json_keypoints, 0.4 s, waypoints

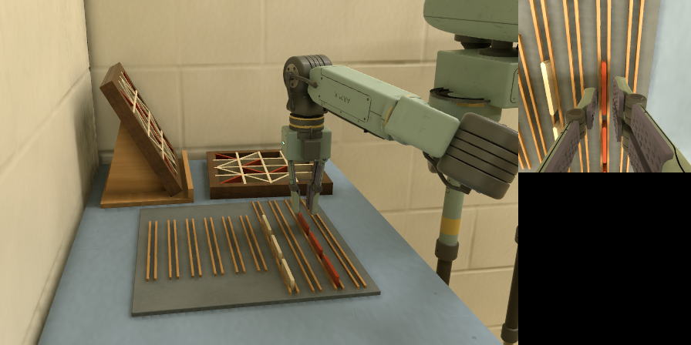R 530 -55 881, 0 0 -100, -98 19 0, 18. Base. Camera 956 851 1281, -33 -89 -32, -94 34 0
{"arm": {"points": [530.2, -55.5, 1001.1, 549.0, -59.0, 881.1, 511.9, -51.8, 881.1]}, "base": [0.0, 0.0, 0.000]}

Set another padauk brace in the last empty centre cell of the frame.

{"arm": {"points": [530.5, -54.2, 980.9, 549.5, -57.4, 861.0, 512.4, -50.2, 860.9]}}
